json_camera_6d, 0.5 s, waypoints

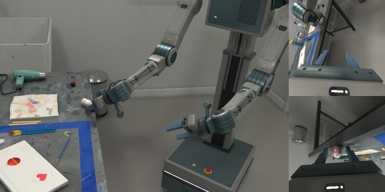R -236 47 1442, -67 31 67, -57 36 -74, 60. L 119 144 1240, -77 26 58, 62 53 58, 60. Camera 1525, 7 -87 -48
{"right": {"position": [-0.236, 0.047, 1.442], "rotation": [0.473, 0.879, 0.062, -0.571, 0.359, -0.739], "gripper": 0.060}, "left": {"position": [0.119, 0.144, 1.240], "rotation": [0.157, -0.808, 0.567, 0.618, 0.529, 0.582], "gripper": 0.060}}

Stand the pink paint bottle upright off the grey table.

{"right": {"position": [-0.236, 0.047, 1.443], "rotation": [0.472, 0.880, 0.061, -0.574, 0.359, -0.736], "gripper": 0.023}, "left": {"position": [0.119, 0.144, 1.240], "rotation": [0.157, -0.808, 0.567, 0.618, 0.529, 0.582], "gripper": 0.060}}
